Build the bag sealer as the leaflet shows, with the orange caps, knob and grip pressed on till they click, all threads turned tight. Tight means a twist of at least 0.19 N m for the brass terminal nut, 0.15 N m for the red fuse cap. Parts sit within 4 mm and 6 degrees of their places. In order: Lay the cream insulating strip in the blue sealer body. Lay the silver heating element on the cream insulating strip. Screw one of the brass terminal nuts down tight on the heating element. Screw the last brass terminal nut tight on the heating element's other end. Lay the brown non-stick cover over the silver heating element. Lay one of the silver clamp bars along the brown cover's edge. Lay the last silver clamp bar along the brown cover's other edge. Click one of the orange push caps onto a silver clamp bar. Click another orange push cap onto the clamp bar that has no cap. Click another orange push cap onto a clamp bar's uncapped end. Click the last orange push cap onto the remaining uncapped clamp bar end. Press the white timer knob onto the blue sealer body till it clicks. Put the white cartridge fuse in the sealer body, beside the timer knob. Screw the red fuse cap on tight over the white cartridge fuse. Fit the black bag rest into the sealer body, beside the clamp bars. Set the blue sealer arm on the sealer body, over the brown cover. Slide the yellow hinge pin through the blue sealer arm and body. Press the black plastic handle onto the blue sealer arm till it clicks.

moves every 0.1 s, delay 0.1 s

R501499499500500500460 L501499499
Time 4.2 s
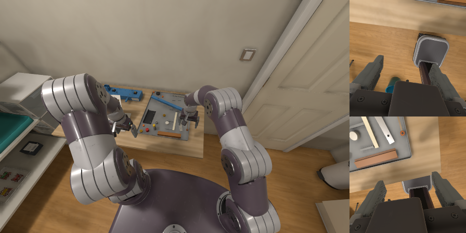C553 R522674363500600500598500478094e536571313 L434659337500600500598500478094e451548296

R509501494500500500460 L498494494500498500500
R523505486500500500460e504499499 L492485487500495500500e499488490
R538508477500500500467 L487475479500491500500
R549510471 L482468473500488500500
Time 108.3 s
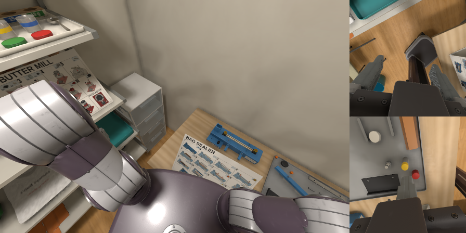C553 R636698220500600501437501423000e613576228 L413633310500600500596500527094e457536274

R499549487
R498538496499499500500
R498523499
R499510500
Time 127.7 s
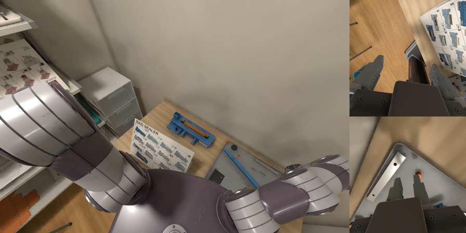C553 R668713293493600504522506403049e626606274 L413634310500600500596500527094e457537274

R506499509507469496500
R506500510507471495500
R506501510507473496500
R505502507505479496500
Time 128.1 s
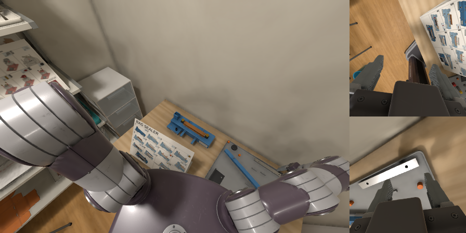C553 R670713297495599512563513424065e627609274 L413634310500600500596500527094e457537274

R502503504504486497500
R500502502502493498500
hold
hold
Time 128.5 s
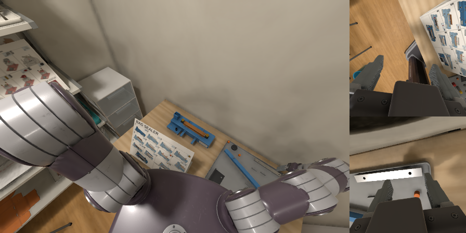C553 R672714299495599516577513437065e627610274 L413634310500600500596500527094e457537274

hold
hold
R499508500
R499517500
R500518500
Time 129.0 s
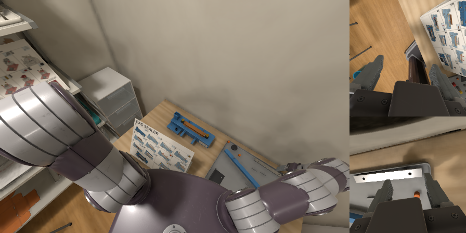C553 R672717299495599515576514437065e627614274 L413634310500600500596500527094e457537274

R500514500
R499509500
R499506500
R498503501
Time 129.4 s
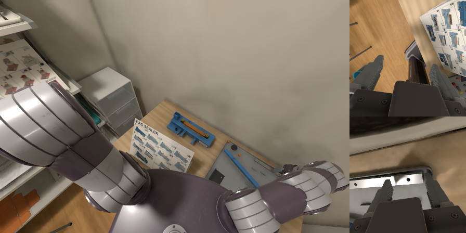C553 R672723299495599516576514437065e626620274 L413634310500600500596500527094e457537274

R496501501
R492499502
R487498502
R485498501
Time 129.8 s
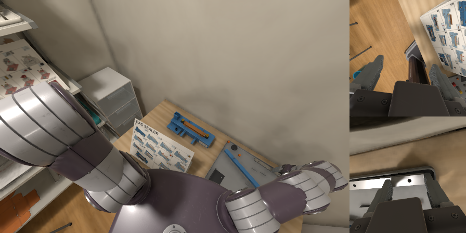C553 R669724300496599516576513437065e626617275 L413634310500600500596500527094e457537274

R485499501
R484499502
R485499502
R486499501
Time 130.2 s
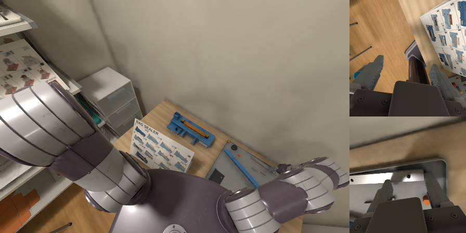C553 R663724301496599516576513437065e625613276 L413634310500600500596500527094e457537274

R486499500
R492497499
R498495499500499500500
R501490500500496500500
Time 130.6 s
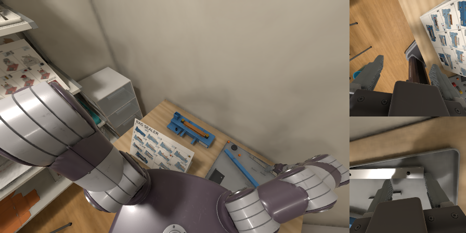C553 R659723301496599516576513437065e624611277 L413634310500600500596500527094e457537274

R500486501500491499500
R498487504499483497500
R496491506498476496500
R496494506498473496500
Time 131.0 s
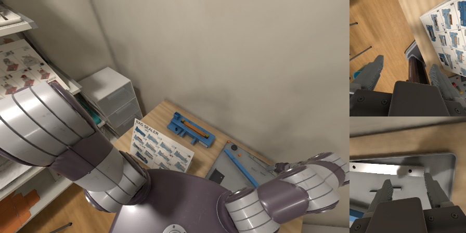C553 R659719302496599514587510453065e623606279 L413634310500600500596500527094e457537274

R496496505498472496466
R497496504498472496500
R498496503498472497500
R497496504497472497500
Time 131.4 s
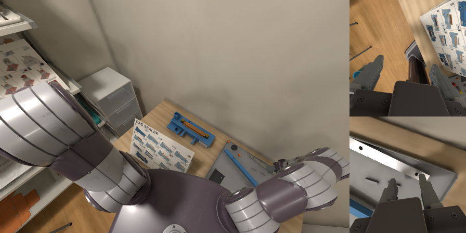C553 R658717304497600509600504493031e621605281 L413634310500600500596500527094e457537274

R497496505497471497500
R497495505498472497500
R497495505498472497500
R497496505498473498500
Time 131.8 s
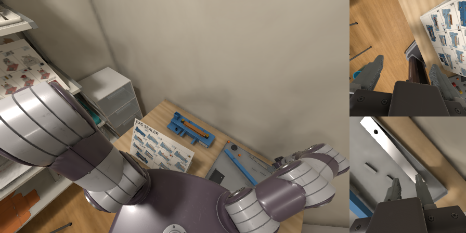C553 R657716306498600504593500536031e620604284 L413634310500600500596500527094e457537273

R497497506498475498500
R497499505498482498500
R498500503498488499500
R499500501499494500500
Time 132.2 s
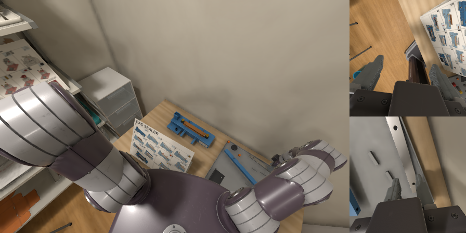C553 R656715308500600501576499565031e618604287 L413634310500600500596500527094e457537273

hold
hold
R501508501500498500496
R503516502500497500500
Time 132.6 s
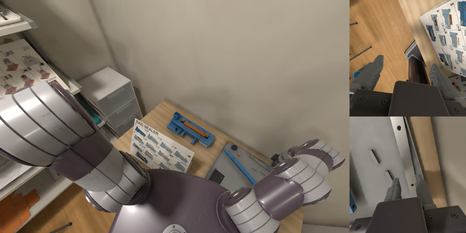C553 R656716309500600500574500567028e619606287 L413634310500600500596500527094e457537274

R502517502500498500500
R501514501501499499500
R499511500
R499508499
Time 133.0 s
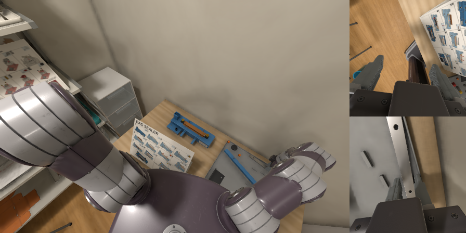C553 R657723310500600500572500570027e619613287 L413634310500600500596500527094e457537273

R499504499
R499501499500500500473
hold
hold
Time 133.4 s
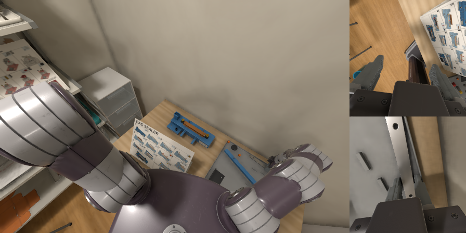C553 R657725309500600500572500570021e619614287 L413634310500600500596500527094e457537273

hold
R499496500
R499487500
R497478501
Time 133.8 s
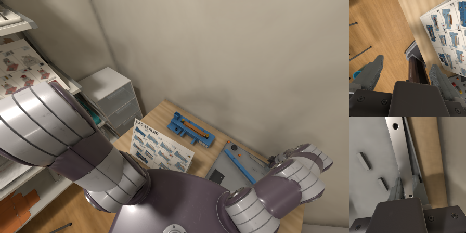C553 R657723309500600500572499570021e619612287 L413634310500600500596500527094e457537273

R482471510
R465470521500499500500
R454475529
R447482533500498501500
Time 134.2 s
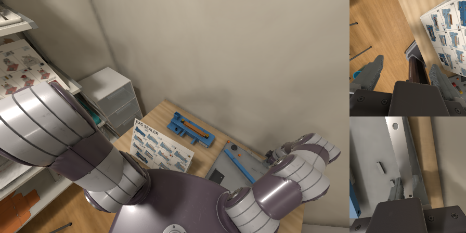C553 R644712318502600501571498570021e612598294 L413634310500600500596500527094e457537274

R445487534
R444489534500498501500
R444490534500497501500
R444489534500497501500
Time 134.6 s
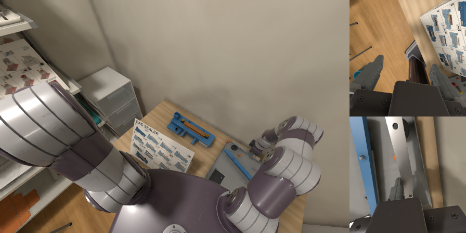C553 R621707333502600500569499573021e597591304 L413634310500600500596500527094e457537273

R444489534500497502500
R444490534500497502500
R444490535501497501500
R444490535
